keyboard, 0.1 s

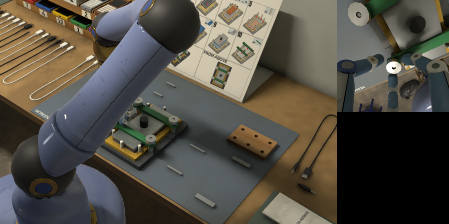R -118 798 913, 0 100 0, -12 0 -99, 35, tips 0 -26 147, 22 13 147, -22 13 147. Base. Camera 865, 1 65 76, 100 -2 0

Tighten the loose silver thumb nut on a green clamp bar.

> x8 thumb 0 4 0 index -4 -2 0 middle 4 -2 0
